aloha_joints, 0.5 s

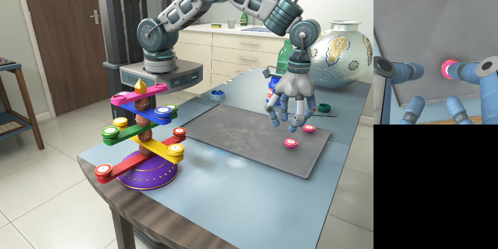R joints 42 -54 48 73 0 59 -29, 655 -8 109, 0 0 -100, 75 66 0, 52, tips 0 -35 157, 35 0 157, 0 35 158, -36 0 158. Torso joints 579. Base. Camera 911 -747 458, -61 65 -45, 73 68 -1
[0.731, -0.947, 0.842, 1.278, 0.000, 1.023, -0.508, 0.32, 0.000, -0.035, 0.157, 0.035, 0.000, 0.157, 0.000, 0.035, 0.158, -0.036, 0.000, 0.158, 0.579, 0.000, 0.000, 0.000]

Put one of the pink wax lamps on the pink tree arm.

[0.661, -0.923, 0.926, 1.244, 0.004, 0.973, -0.458, 0.32, 0.000, -0.036, 0.157, 0.036, 0.000, 0.157, 0.000, 0.036, 0.158, -0.036, 0.000, 0.158, 0.579, 0.000, 0.000, 0.000]
